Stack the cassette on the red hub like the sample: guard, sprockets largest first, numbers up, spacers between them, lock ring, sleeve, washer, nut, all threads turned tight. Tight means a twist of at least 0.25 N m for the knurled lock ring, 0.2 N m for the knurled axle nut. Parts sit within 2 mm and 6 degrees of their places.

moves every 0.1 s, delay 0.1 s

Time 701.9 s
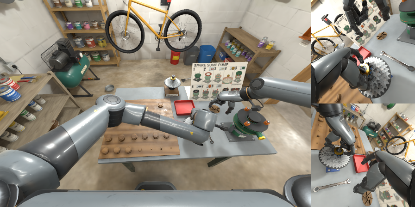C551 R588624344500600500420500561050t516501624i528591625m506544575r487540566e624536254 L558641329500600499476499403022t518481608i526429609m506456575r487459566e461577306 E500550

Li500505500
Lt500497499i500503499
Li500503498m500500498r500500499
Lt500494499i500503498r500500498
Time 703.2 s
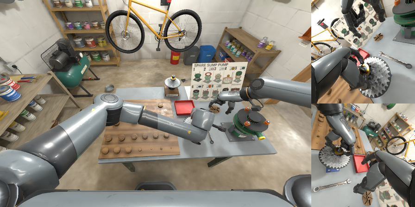C550 R588624344500600500420500561050t516501624i528591625m506544575r487540566e624536255 L558641330500600500461500408020t519480608i526431609m506456572r487459564e457576307 E500550

L501502502500520501500
L500502503500520501500t498495498i500506498m500500499r500500499
L500502503500519500500
L499502504500518500500t498494498i500507497
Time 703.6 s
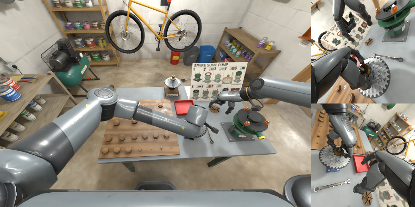C550 R587624344500600500420500561050t516501624i528591625m506544575r487540566e624536255 L558641329500600500437500423020t520480608i526431609m506456571r487459563e453572310 E500550

L499502504499512500500
hold
hold
L497503504i500506498m500500499r500500499
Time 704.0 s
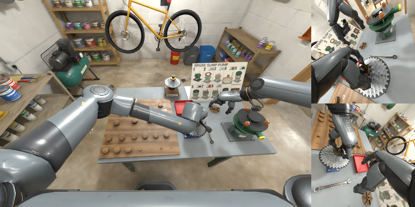C550 R588624344500600500420500561050t516501624i528591625m506544575r487540566e624536255 L559641329500600499427500432020t520480608i526431609m506456571r487459563e452570310 E500550

L496503504t499498499i500502499
L496503504500499500500t500501500i500499500m500500501r500500501
Lt500502500i500499500m500500501r500500501
L497503504500497501500t500503500i500498500
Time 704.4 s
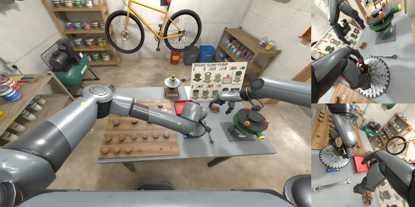C550 R587624344500600500420500561050t516501624i528591625m506544575r487540566e623536255 L558641330500600499427500431020t520480608i526430609m506456571r487459563e451571310 E500550

L498502501500494500500t500503500i500497500
L499500499501483500500t500506501i501493500e507507497
L499500497500471500500t499504501i501492500m500500502r500500502
L499500497500466500500t498502500i501495500m500500503r500500503
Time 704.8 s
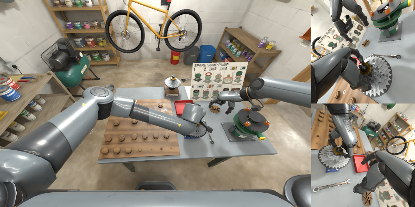C551 R588624344500600500420500561050t516501624i528591625m506544575r487540566e624536254 L557641330500600500442500419028t520485609i527425609m506456571r487459563e454574308 E500550

L499500497501468500500m500500503e522511491
L500499498501480500500t498499499r500500502
Lm500500501
hold
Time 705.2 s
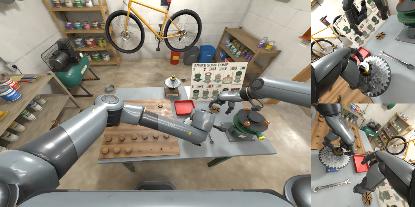C550 R587625344500600500420500561050t516501624i528591625m506544575r487540566e623536255 L557642329500600500475500403030t518486608i527422609m506456574r487459566e460578306 E500550

L499500500500500500500
Lt500497499i500503500
L500500500t500495499i500505500
Lt500495500
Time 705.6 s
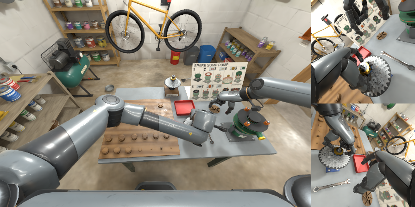C551 R588625344500600500420500561050t516501624i528591625m506544575r487540566e624536255 L557642329500600500475500403028t517484607i527423609m506456574r487459567e460578306 E500550

Lt500495500i500505500
Li500505500
Li500505500
Li500503499
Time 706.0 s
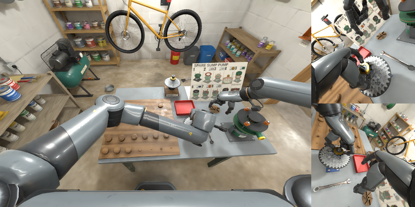C551 R587625344500600500420500561050t516501624i528591625m506544575r487540566e624536254 L557642329500600500475500403020t517479607i526429609m506456574r487459566e460577306 E500550

Lt500492498i499510496m500500498r500500498
Lt502484495i499516492m500500497r500500497
Lt502482494i499517492
Lt502480493i498520491m500500497r500500497
Lm500500497r500500497
Lt502480493m500500497
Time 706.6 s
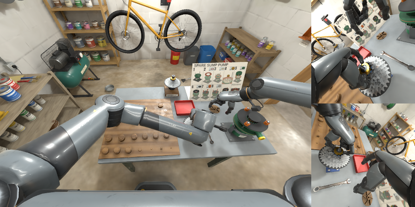C551 R587625344500600500420500561050t516501624i528591625m506544575r487540566e624536255 L557642329500600500475500403019t517478608i526430609m506456571r487459563e460577306 E500550

Lm500500497r500500497
hold
Lm500500497r500499497
L500501500500502500500
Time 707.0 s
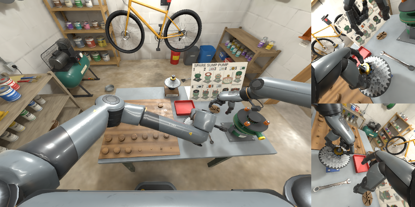C551 R587625344500600500420500561050t516501624i528591625m506544575r487540566e624536255 L557642329500600500476500403019t517478608i526430609m506456567r487459559e460577306 E500550

L500501500500509500500m500500497r500499498
L500501501500516500500
L501501501500520500500
L502501501500522500500m500499499r500499499
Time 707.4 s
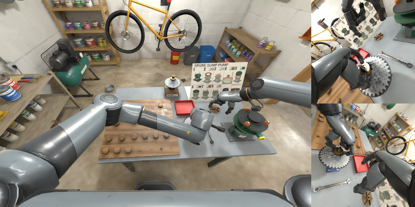C550 R588625344500600500420500561050t516501624i528591625m506544575r487540566e624536255 L557642330500600500462500408019t521479608i526430609m506456564r487458557e456576307 E500550

L503501501500522500500
R502501500 L504502499500521500500e490490505
L505501498500514500500
L505501496
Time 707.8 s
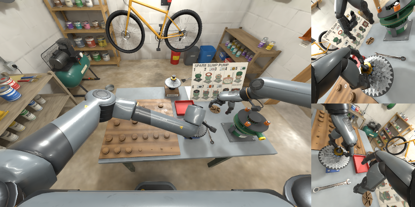C551 R588625344500600500420500561050t516501624i528591625m506544575r487540566e624536254 L557641331500600500438500421019t519479608i526430609m506455563r486457556e453572309 E500550

hold
L505501495500503500500
R502500499
Lt499484495i499515493
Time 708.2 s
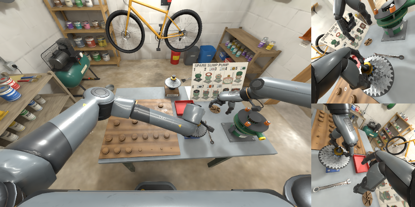C551 R588625344500600500420500561050t516501624i528591625m506544575r487540566e624536254 L557641331500600500437500422019t519479608i526431609m506455563r486457556e453572309 E500550

Lt500494499i500505498
Lt500501500i500499500
L505501495t500502500
R500500500 Li500498500
Lt501503500i500497500
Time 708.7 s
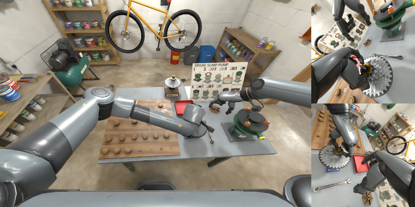C551 R588625344500600500420500561050t516501624i528591625m506544575r487540566e624536254 L557641330500600500436500423021t518480608i526429609m506455563r486457556e452572309 E500550

Lt501506501i501493500m500500502r500501502
L498500501t500507502i501493500m500501505r500501505
Lt499504501m500502507r500503506
Lt499500499i500499500m500501507r500502506
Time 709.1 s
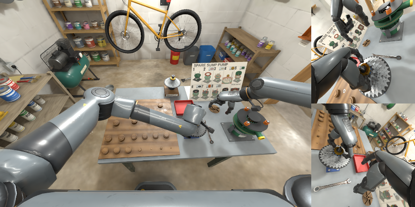C551 R587625344500600500420500561050t516501624i528591625m506544575r487540566e624536254 L557642330500600500435500424031t519487609i527422609m506456567r487458560e452572309 E500550

R500500500 Lm500500506r500501505
Lr500500504
R500500500 L501498500m500500503
L501488500
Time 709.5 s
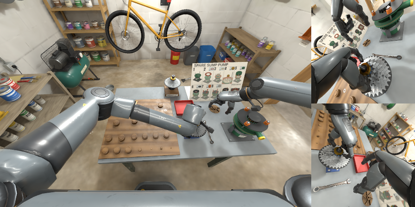C551 R587625344500600500420500561050t516501624i528591625m506544575r487540566e624536255 L557642330500600500435500424030t518486608i527422609m506456574r487460566e452572309 E500550

L499477500m500500501
L495473501500499500500
R500499499 L490474504500498500500e489485505
L475484512500496501500e478488504
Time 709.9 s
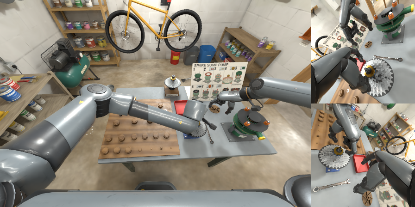C551 R587625344500600500420500561050t516501624i528591625m506544575r487540566e624536254 L556632330500600500436500423030t518485608i527422609m506457575r487460566e449567311 E500550

L463494518499494500500e468493502
L456504521499493500500e464498499
L453509522500493500500e463501496
L454513521500493500500e465502494
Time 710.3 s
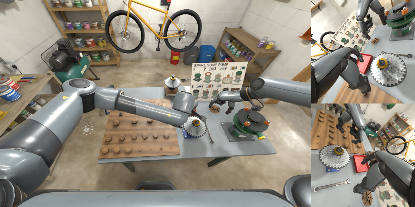C551 R587624344500600500420500561050t516501624i528591625m506544575r487540566e624536254 L540630338500600500443500418030t518485608i527422609m506457575r487460566e434565311 E500550

L455515521500494500500
L455516521500494501500
L455517521500494501500
L455517521500494500500e473501489
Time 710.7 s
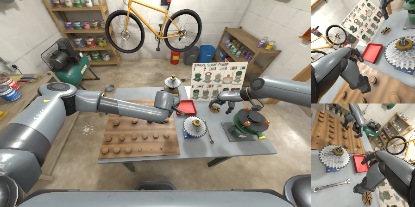C551 R587624344500600500420500561050t516501624i528591625m506544575r487540566e624536254 L520637348500600500452500412030t518485608i527422609m506457575r487460566e419567307 E500550

L454516521500493500500e475499489
L454516521500493500500e476500488
L455516521500494500500e478501488
L456516521500494500500e481501489
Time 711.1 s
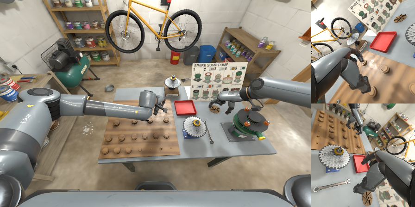C551 R587625344500600500420500561050t516501624i528591625m506544575r487540566e624536254 L500644357500600500460500408030t518485608i527422609m506457575r487460566e409567302 E500550

R500500500 L455516521500494500500
L455516521500494500500
L455515522500494500500
L455516521500493500500
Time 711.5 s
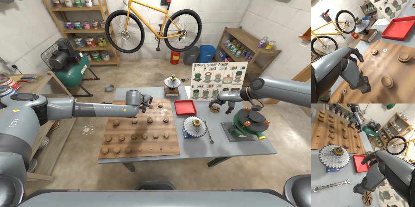C551 R587624344500600500420500561050t516501624i528591625m506544575r487540566e624536254 L481651367500600499469500405030t518485608i527422609m506457575r487460566e402568297 E500550

L455516521500493500500e492501493
L455516521500494500500e494500495
L455515521501494500500e495502495
L456516520501494501500
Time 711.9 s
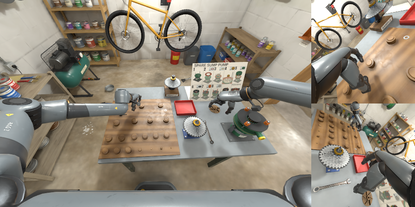C551 R587624344500600500420500561050t516501624i528591625m506544575r487540566e624536254 L461658376500600499478499402030t518485608i527422609m506457575r487460566e399569294 E500550

L459514519500494500500
L466512516500495500500
L474509512500496500500
L486504507
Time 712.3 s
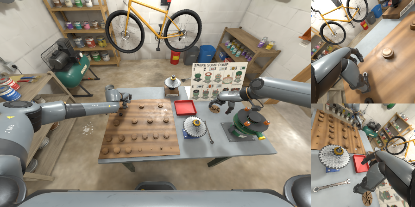C551 R588625344500600500420500561050t516501624i528591625m506544575r487540566e624536254 L444665384500600499486499401030t518485608i527422609m506457575r487460566e399571294 E500550

L496501502
L500499500501500501500
hold
hold
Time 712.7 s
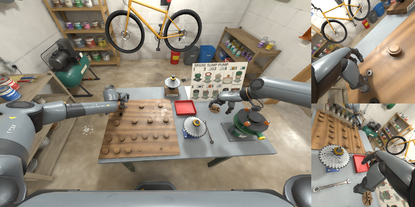C551 R587625344500600500420500561050t516501624i528591625m506544575r487540566e624536254 L442665385500600500487500401030t518485608i527422609m506457575r487460566e399571294 E500550

L500509499500503500500t500497500i500502500
L501517498500506500500t500495500i500504500
L502518498500506500500
L501513499500504500500t499496500i499505500
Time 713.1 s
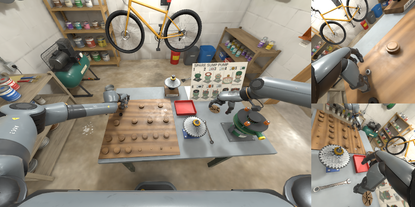C551 R587625344500600500420500561050t516501624i528591625m506544575r487540566e624536254 L442670385500600500482500402025t518482608i527425609m506457575r487460566e401574294 E500550

L500510499500502500500t499497500i499505500
L501509499
L500509500t500498500
L500508500t500500499
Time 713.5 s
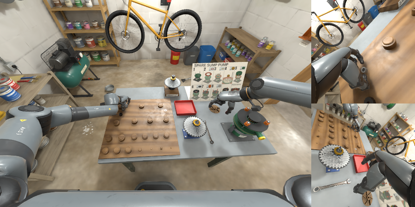C551 R587625344500600500420500561050t516501624i528591625m506544575r487540566e624536254 L443675384500600500479500402019t517479608i526430609m506457575r487460566e403577294 E500550

L500504500t501499499i500504498m500500499r500500499
Lt501495498i500507497m500500497r500500497
Lt501493498i500508497
Lt499500501i500497502m500500501r500500501
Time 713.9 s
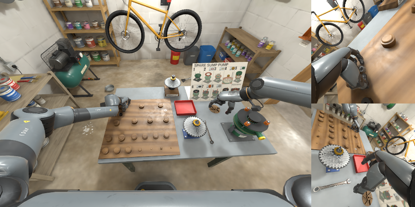C551 R587625344500600500420500561050t516501624i528591625m506544575r487540566e624536254 L443676384500600500479500402013t518476607i526435607m506456573r487460565e403578294 E500550

L500500500t499502501
L500501500
L500503500i500497501
Li500497501
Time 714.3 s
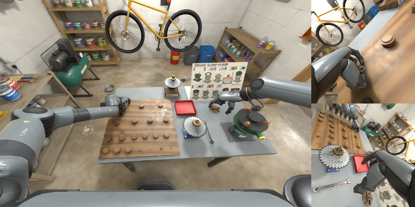C550 R587625344500600500420500561050t516501624i528591625m506544575r487540566e624536255 L443676385500600500479500402015t517476607i526433608m506457575r487460566e404578294 E500550

Lt500501501i500496501
hold
Li500496501
hold
L499502500
L499501500
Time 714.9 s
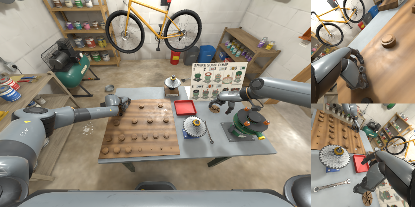C550 R587625344500600500420500561050t516501624i528591625m506544575r487540566e624536255 L443676385500600500479500402016t517476607i526430608m506456575r487460566e404578294 E500550

Li500498501
Lt500501501
Li500499502
hold
Lt500498501i500502501
Lt500495500i499505500
Li499506500
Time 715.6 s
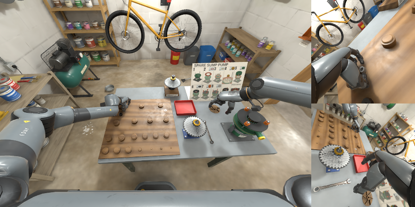C550 R587625344500600500420500561050t516501624i528591625m506544575r487540566e624536255 L443676385500600500479500402016t517476608i526430609m506456575r487460566e403578294 E500550

Li500506499
Li500505500
Li500505500
Lt500498500i500505500
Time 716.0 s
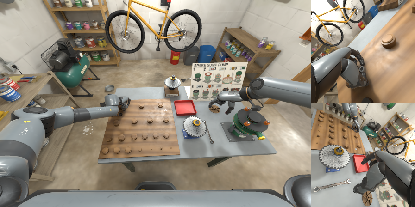C550 R587625344500600500420500561050t516501624i528591625m506544575r487540566e624536255 L442676385500600500479500402008t517472608i525438609m506456575r487460566e403578294 E500550

Lt500497500i500505500
Lt500496500i500503500
Lt500500499i500501499
Lt501498499i500503498m500500497r500500498
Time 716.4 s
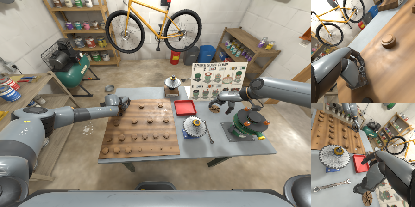C550 R587625344500600500420500561050t516501624i528591625m506544575r487540566e624536255 L443676385500600500479500402005t517470608i525441609m506456575r487460566e403578294 E500550

Lt501497498r500500497
Lt501497499m500500497
Lm500500497r500500497
Lm500500497r500500497
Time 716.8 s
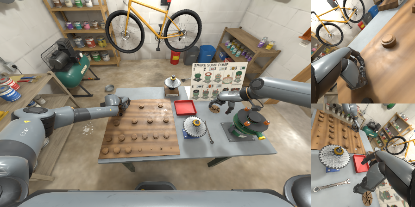C551 R587625344500600500420500561050t516501624i528591625m506544575r487540566e624536255 L442676385500600500479500402005t518470607i525441608m506456572r487460563e403578294 E500550

Lt500496499i499505498m500500497
Lm500500497r500500497
hold
L500497500m500500497r500499497
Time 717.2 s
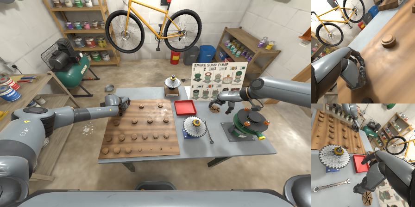C551 R587625344500600500420500561050t516501624i528591625m506544575r487540566e624536255 L442676385500600500479500402004t517470607i525442608m506456568r487460560e403578294 E500550

L500493500
L500488501i500504498m500500497
L502484500t501498500i500503499m500499499r500499500e494485502
L507480496500501500500m500499501r500499501
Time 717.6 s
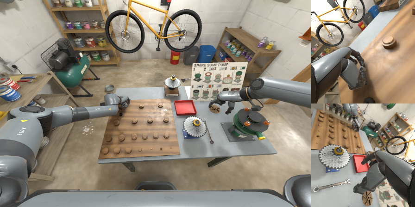C551 R587625344500600500420500561050t516501624i528591625m506544575r487540566e624536254 L443672385500600500479500402004t517470607i525442609m506456565r487459558e402574294 E500550

L515477492500502500500m500500503r500500502
L528478487500504500500r500500502
L539481483500506500500
L544483480499506500500
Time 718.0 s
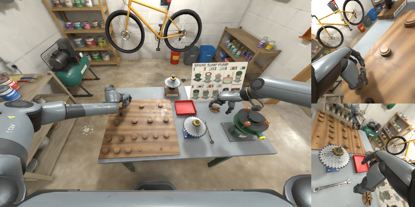C551 R588624344500600500420500561050t516501624i528591625m506544575r487540566e624536254 L452663380500600500475500403005t517470608i525442609m506456567r487458560e399569294 E500550

L546482478499506500500e503492505
L547482478500507500500t501497499m500500501r500500501e505493506
L546482479500507500500t501496499m500499500r500501500e507495507
L546483478499506499500i500504498m500500499r500500499e510496509
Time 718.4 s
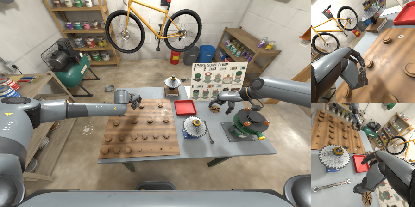C551 R587625344500600500420500561050t516501624i528591625m506544575r487540566e624536254 L472655371500600500466500406005t517470608i525442609m506456568r487458560e401567296 E500550

L546482478499506499500m500500498e512496510
L546482478500506500500t501497499i500503498e514497511
L546482479500506500500t501498499m500500501e517497512
L546483478500506500500r500500501e519498512
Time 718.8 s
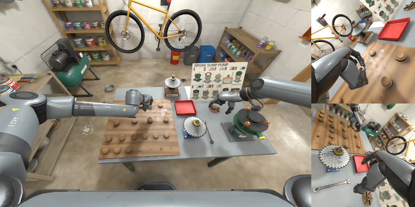C551 R588624344500600500420500561050t516501624i528591625m506544575r487540566e624536254 L492647361500600500457500410005t517470608i525442609m506456566r487458559e407566301 E500550

L546482479500507500500m500500502e521496513
L547482478500507500500r500500502
L547481478500506500500
L546481479500506500500
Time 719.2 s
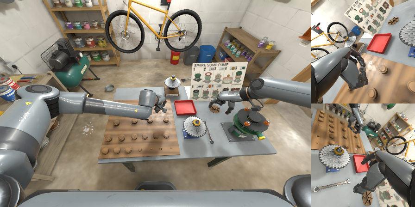C551 R587624344500600500420500561050t516501624i528591625m506544575r487540566e624536254 L512639351500600500448500414005t517470607i525442609m506456568r487458561e417565306 E500550

L546483479499506500500e531495512
L547483478500507500500e533494511
L547485478500507500500e534496509
L547489478500508500500e536498507
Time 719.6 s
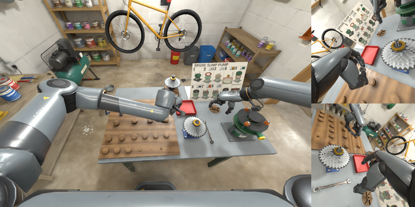C551 R587625344500600500420500561050t516501624i528591625m506544575r487540566e624536254 L532632342500600500440500420005t517470607i525442609m506456568r487458561e431563311 E500550

L547492477500509500500e538499505
L544497479500509499500e535501502
L539502482500509499500
L526508488500506500500
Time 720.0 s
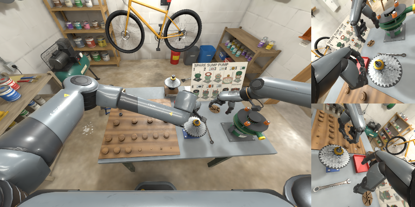C551 R587625344500600500420500561050t516501624i528591625m506544575r487540566e624536254 L552630332500600499430499428005t517470607i525442609m506456568r487458561e447563312 E500550

L515512492500503500500
L506509496500502499500
L501503499
hold
